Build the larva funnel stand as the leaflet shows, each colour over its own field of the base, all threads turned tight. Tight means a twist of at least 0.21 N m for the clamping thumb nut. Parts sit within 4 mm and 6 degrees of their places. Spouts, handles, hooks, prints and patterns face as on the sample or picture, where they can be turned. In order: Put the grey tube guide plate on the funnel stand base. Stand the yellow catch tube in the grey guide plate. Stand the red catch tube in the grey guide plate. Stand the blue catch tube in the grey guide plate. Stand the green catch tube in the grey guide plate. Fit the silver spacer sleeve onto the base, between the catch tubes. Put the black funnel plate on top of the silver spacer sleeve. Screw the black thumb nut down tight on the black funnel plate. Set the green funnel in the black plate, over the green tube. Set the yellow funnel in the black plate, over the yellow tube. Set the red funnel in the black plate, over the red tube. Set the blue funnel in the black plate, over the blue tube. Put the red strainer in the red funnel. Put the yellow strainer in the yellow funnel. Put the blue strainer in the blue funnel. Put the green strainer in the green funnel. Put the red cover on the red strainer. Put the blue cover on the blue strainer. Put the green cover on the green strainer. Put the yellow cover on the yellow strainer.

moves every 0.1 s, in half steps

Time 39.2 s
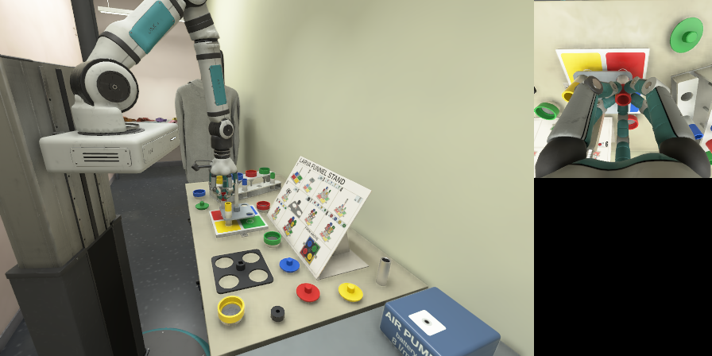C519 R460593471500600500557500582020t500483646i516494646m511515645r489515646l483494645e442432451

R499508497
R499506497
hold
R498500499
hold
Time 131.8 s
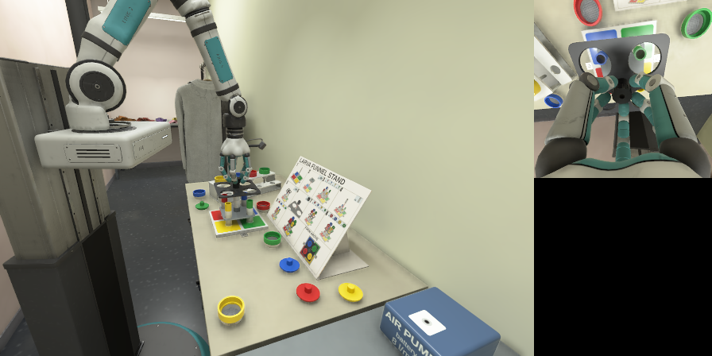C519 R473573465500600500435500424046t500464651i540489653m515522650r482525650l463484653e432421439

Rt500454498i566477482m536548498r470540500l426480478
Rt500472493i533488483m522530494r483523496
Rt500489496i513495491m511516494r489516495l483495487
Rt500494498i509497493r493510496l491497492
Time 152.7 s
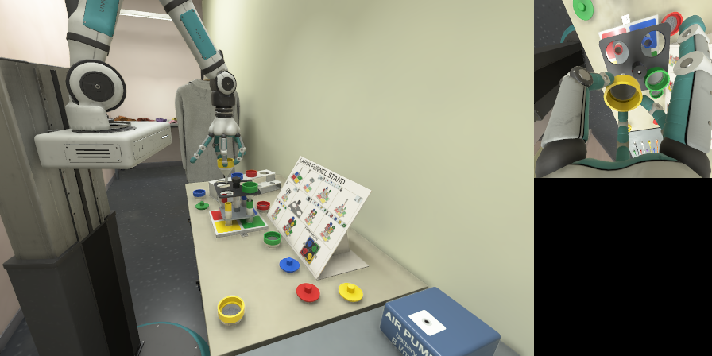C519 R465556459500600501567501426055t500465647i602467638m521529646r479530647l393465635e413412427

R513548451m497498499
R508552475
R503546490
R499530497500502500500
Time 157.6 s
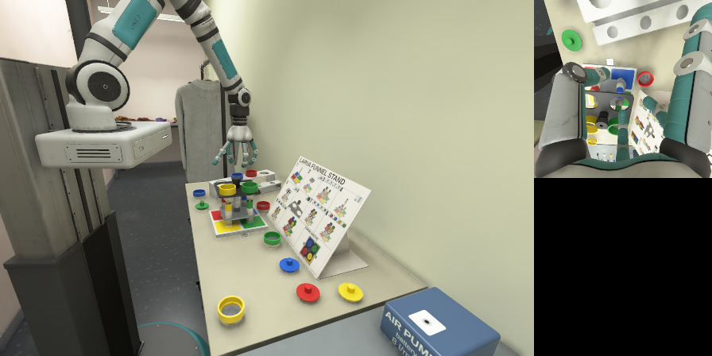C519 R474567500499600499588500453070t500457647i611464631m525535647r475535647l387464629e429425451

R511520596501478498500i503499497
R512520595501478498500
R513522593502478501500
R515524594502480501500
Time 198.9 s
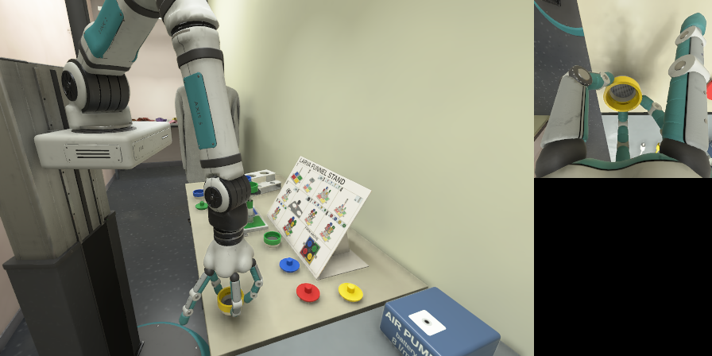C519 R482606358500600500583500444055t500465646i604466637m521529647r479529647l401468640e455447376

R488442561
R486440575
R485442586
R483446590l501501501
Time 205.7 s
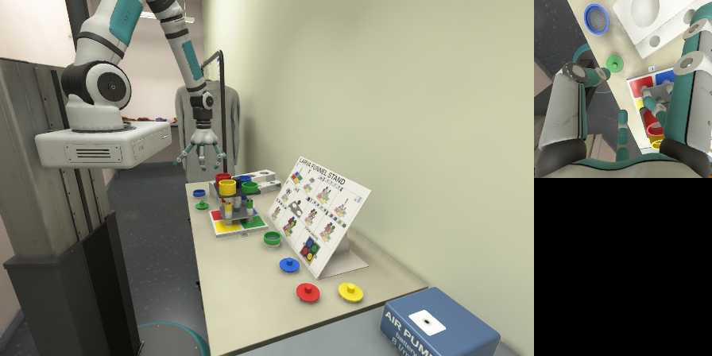C519 R437572499501600499561499421070t500457647i611464631m526535647r475535647l388463629e414420452

R447552577502516501500
R449560573504516502500
R455568565504516502500
R461574557502516501500
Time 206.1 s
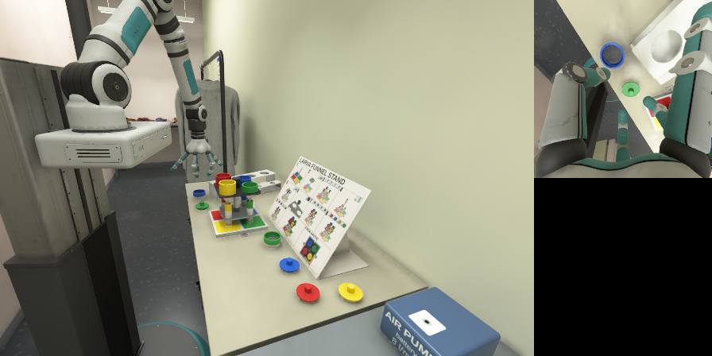C519 R426585515500600499550499414070t500457647i611464631m526535647r475535647l388463629e412430469

R469580545503514499500
R478578532503510499500
R487566518502508501500
R494550508502506501500
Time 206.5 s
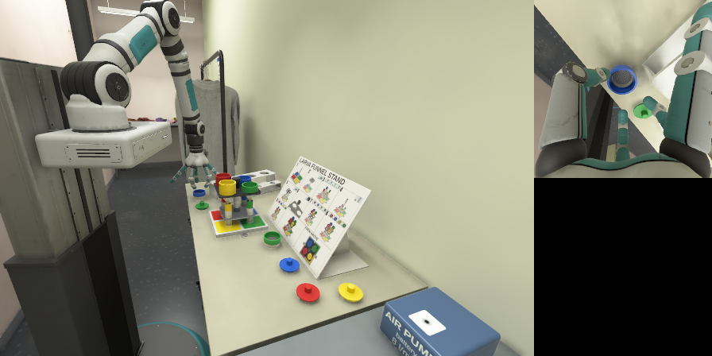C519 R422600521500600499544499410070t500457647i611464631m526535647r475535647l388463629e412443482

R497530501
R500514500
hold
R499500497
R499500497
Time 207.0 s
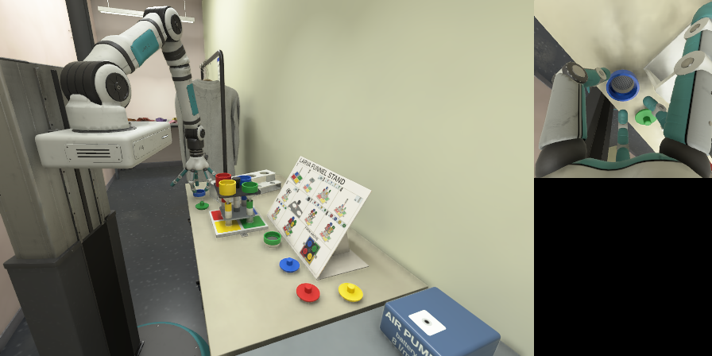C519 R422605522500600500543500410070t500457647i611464631m526535647r475535647l388463629e412447485

hold
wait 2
R499500497
R499504497
R498512499
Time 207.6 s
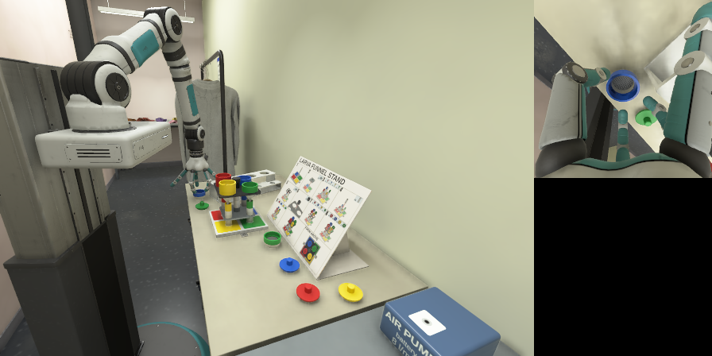C519 R422605521500600500543500410070t500457647i611464631m526535647r475535647l388463629e412447485

R500518500t500502500i501499498m498498500r501498500
R501520498m498498499
R501520498t500505499i499500500m496496499r503496499l502501502
R499514497t500502500i503499497m498498500r502498500l500500499
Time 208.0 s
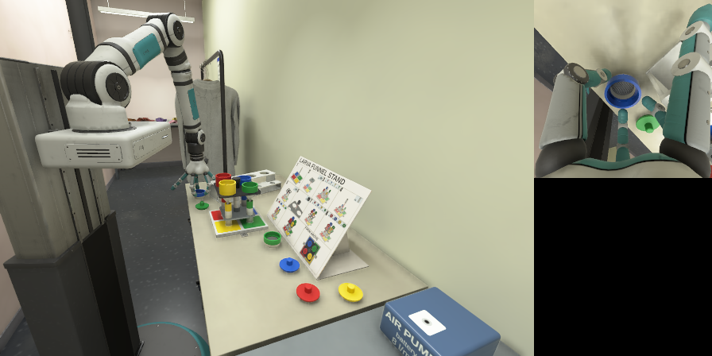C519 R422610522500600500543500410064t500460646i608464633m524532646r476533647l388463630e413451488

R499506497t500503499i504499497m498497499r502498499l500501500
Rt500500501i502500498m501500500r501500500l498500498
R499500497i504499496m501501500r500501500
Rt500500501m500500501r500499500
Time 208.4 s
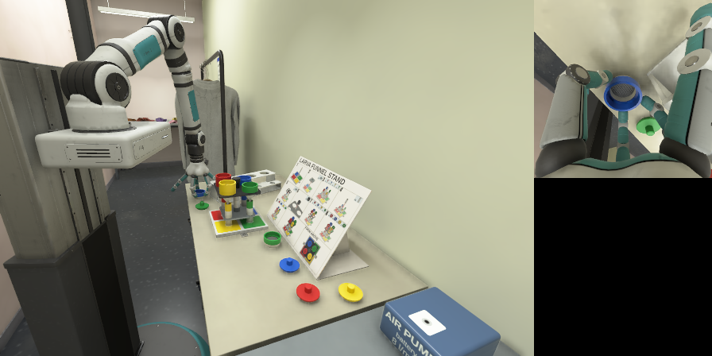C519 R422611522500600500543500410061t500461647i610464631m523531646r478531646l388464629e413452488

Rt500504499m497497500r502496500
Rt500506499i501500499m497496500
Rt500506500m497496500r503497500
Rt500501500m499499500r501500500
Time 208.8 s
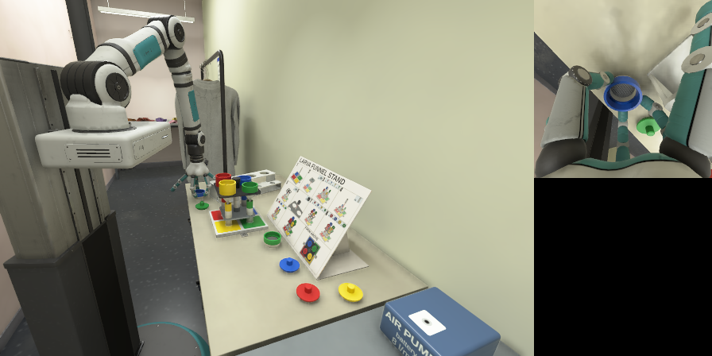C519 R422611521500600500543500410056t500464647i613463629m521529647r479529647l387464629e413452488

Rt500504498i497501503m497496498r502497498l503501503
Ri495502504l506502505
Rt500506498i494502505r503496499
Ri494502505m497496499l506502505
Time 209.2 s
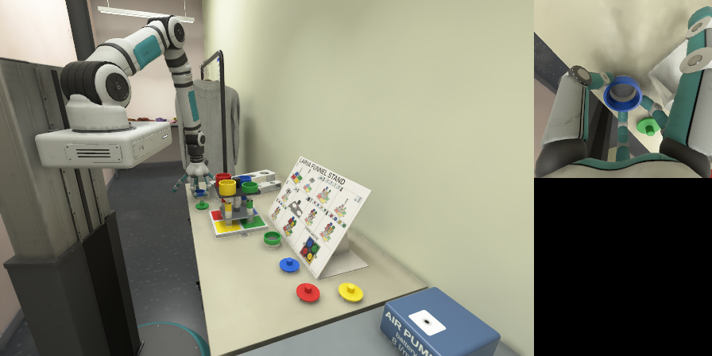C519 R422611521500600500543500410055t500465646i607465633m521529646r479529646l393465634e413452488

Ri495501504l506502504
Rt500505499i495502504l506502504
Ri494502504l506502504
R499494497i494502504
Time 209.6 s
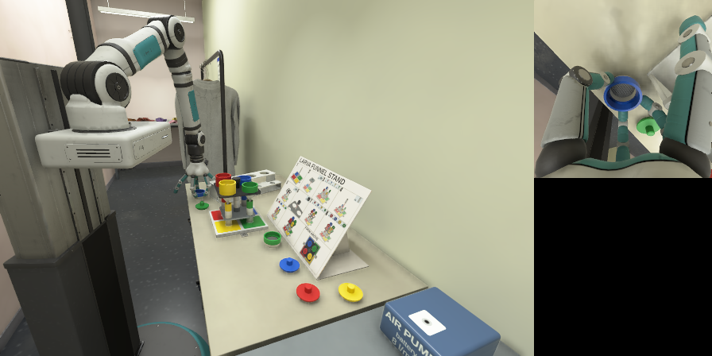C519 R422611521500600500543500410055t500465647i601467638m521529647r479529647l400468638e413452488

R499488497
R501474498l502500502
R504458497500496500500
R508436493500492500500
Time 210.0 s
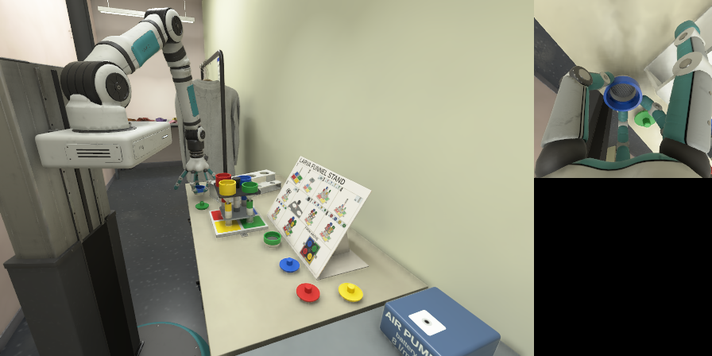C519 R422604521500600500545500411055t500465647i598468640m521529647r479529647l402468640e413448486

R513420486500488500500
R523412480500484500500
R534410472500482500500
R544414464498482499500
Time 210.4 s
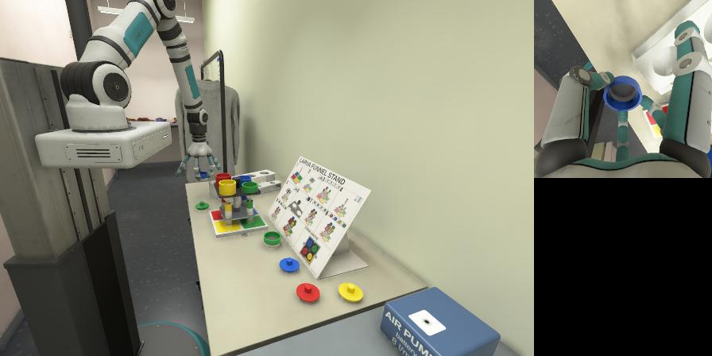C519 R429585516500600501556500417055t500465647i598468640m521529647r479529647l402468641e413433473

R554424457498480499500
R561436452499478502500
R568444446499478502500
R574454443498478499500
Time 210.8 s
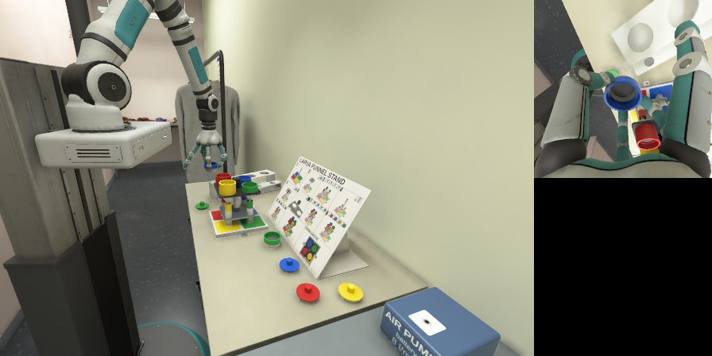C519 R443571506500600500569501427055t500465647i598468640m521529647r479529647l402468641e416424458

R575462441498478499500
R578468440498478499500
R579472438499478497500
R580478436501478498500
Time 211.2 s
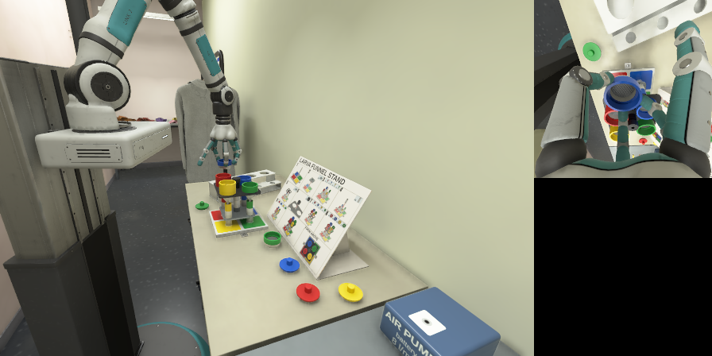C519 R460565493500600500580500440055t500465647i598468640m521529647r479529647l402468641e420420448

R580482436500480500500
R575490441498484499500
R565500449498486499500
R548510461498488499500
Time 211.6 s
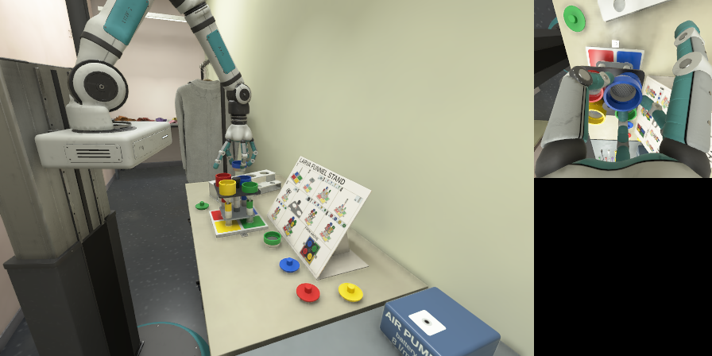C519 R476564481499600500587501450055t500465647i598468640m521529647r479529647l402468641e427420442

R531516473
R514514485501496498500
R503508493501498498500
R499504497
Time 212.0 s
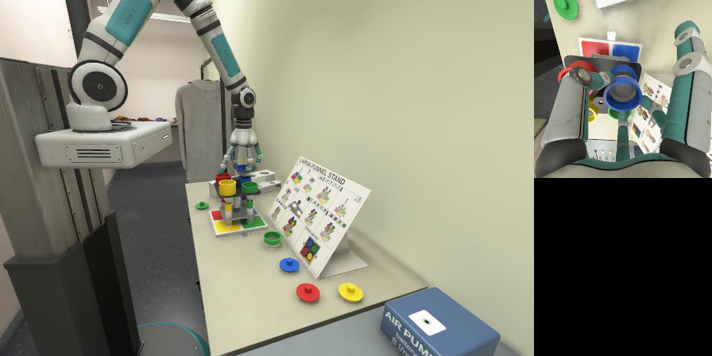C519 R479567478500600500588500452055t500465647i598468640m521529647r479529647l402468641e431422442

R498502499
hold
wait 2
R497500496
R497504496
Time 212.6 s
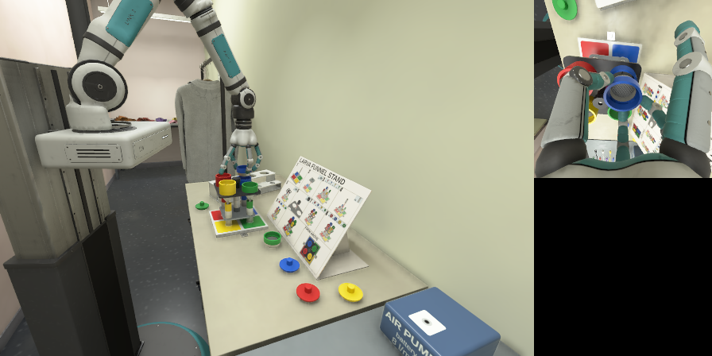C519 R479567478500600500588500452055t500465647i598468640m521529647r479529647l402468641e431422442

R496508498
R496510498
R496510498
R499508497
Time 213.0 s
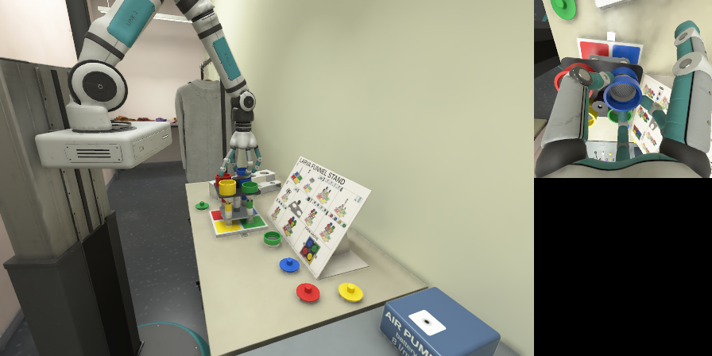C519 R479570478500600500588500452055t500465647i598468640m521529647r479529647l402468641e432423443

R499508497
R499508497
R496508498
R496508498
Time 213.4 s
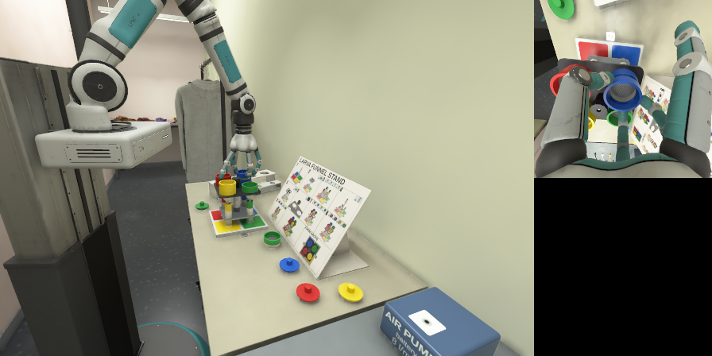C519 R479572478500600500588500452055t500465647i598468640m521529647r479529647l402468641e434424444

R499510497
R499508497
hold
hold
Rt500504499m498497499r501497499
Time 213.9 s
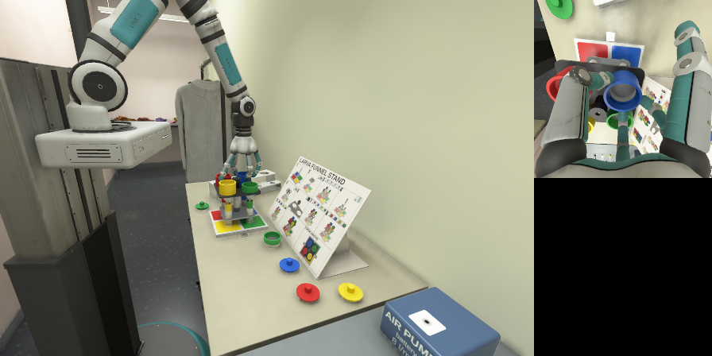C519 R479574478500600500588500452055t500465647i598468640m521529647r479529647l402468641e435425445

Rt500501500m499499500r500499500
Rt500499500m500501500r500501500
R499496497m501501500r500501500
Rt500499500r500501500
R499490497t500499500m501501500r499501500
R499476497t500497500m502503500r498503500
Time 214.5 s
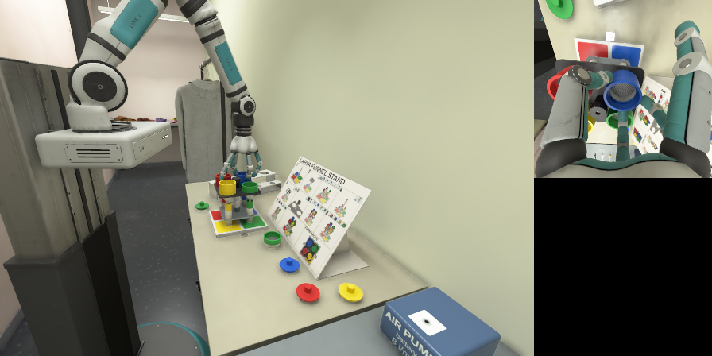C519 R479573478500600500588500452058t500463647i598468640m522530647r478530647l402468641e434425445

R502462492t500496500m502503500r498503500
R510458474i507498495l493498495
R524460456i510497493l489497492
R539478434i510496492l489497492
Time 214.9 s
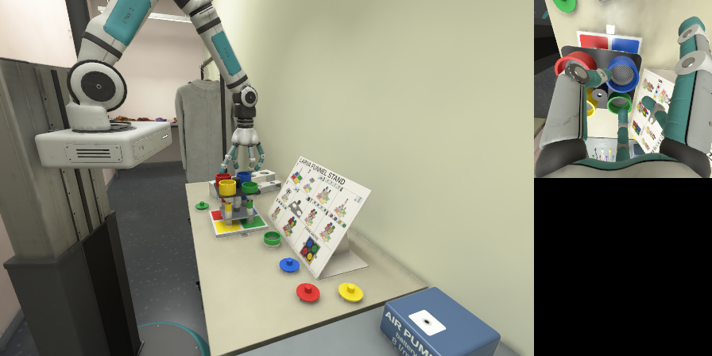C519 R481566475500600500588500452065t500459647i601467638m524533647r476533647l399467639e430421439

R546496418500498500500i508497494l492497493
R548506414500490500500i506498495l495498496
R545510417498478499500
R537510424498460499500l497499497
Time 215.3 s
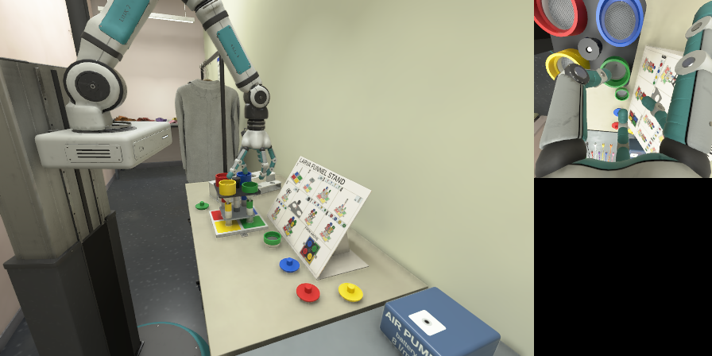C519 R493566455500600501592500460065t500459647i611464630m524533647r476533647l389464631e436422432

R529510432498446499500i502499498
R525508439498440499500i503499497
R522506442498438499500
R522504442500438500500i501500499
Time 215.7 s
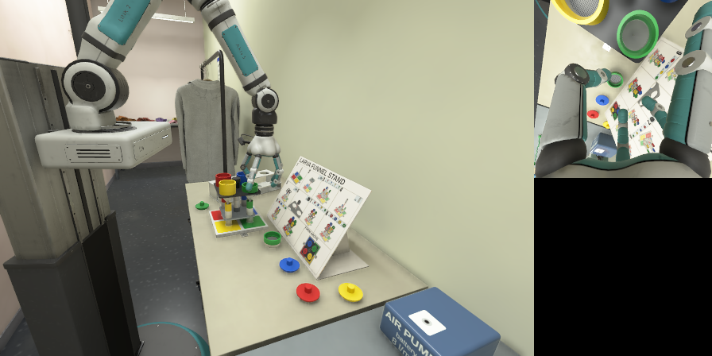C519 R499568442500600500600500503065t500459647i612464630m524533647r476533647l387463629e440423427

R522502442500438500500i501500499
R523504447500440500500
R523510453499444497500i502499498
R518532467498456499500
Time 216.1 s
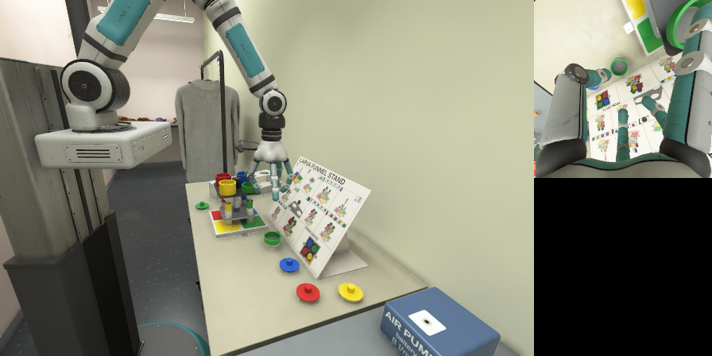C519 R505569430500600500589500546065t500459647i611464631m524533647r476533647l387463629e444425422

R514556480500472500500
R507582490500486500500i501500499
R503596495
R499594497
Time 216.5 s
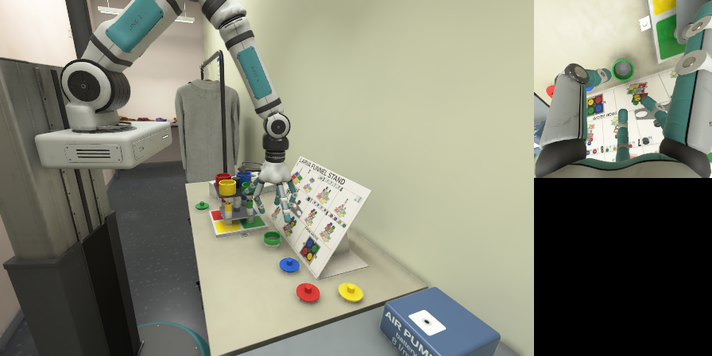C519 R507584428499600500581500558065t500459647i612463630m524533647r476533647l387463629e456436422

R498584499
R496568498i502499498
R496548498
R497528496
